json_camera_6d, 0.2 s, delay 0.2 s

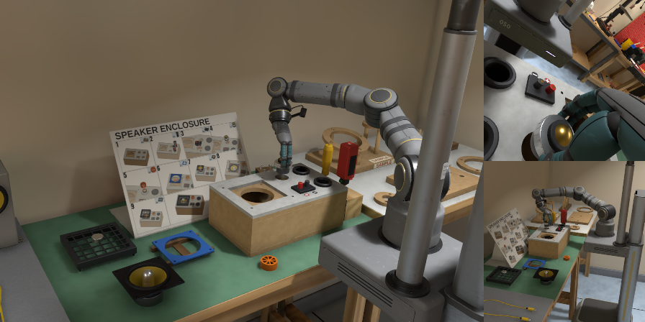R 122 2 1457, -5 93 37, 6 38 -93, 44, tips 13 11 105, 20 68 105, 5 68 105. Base. Camera 729, 5 -92 -38
{"arm": {"position": [0.122, 0.002, 1.457], "rotation": [0.997, 0.026, 0.070, 0.055, 0.375, -0.925], "gripper": 0.044, "thumb": [0.013, 0.011, 0.105], "index": [0.020, 0.068, 0.105], "middle": [0.005, 0.068, 0.105]}, "base": [0.000, 0.000, 0.000]}

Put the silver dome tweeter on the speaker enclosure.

{"arm": {"position": [0.125, 0.007, 1.461], "rotation": [0.996, 0.016, 0.083, 0.071, 0.375, -0.924], "gripper": 0.030, "thumb": [0.015, 0.038, 0.099], "index": [0.019, 0.054, 0.103], "middle": [0.005, 0.054, 0.102]}, "base": [0.000, 0.000, 0.000]}
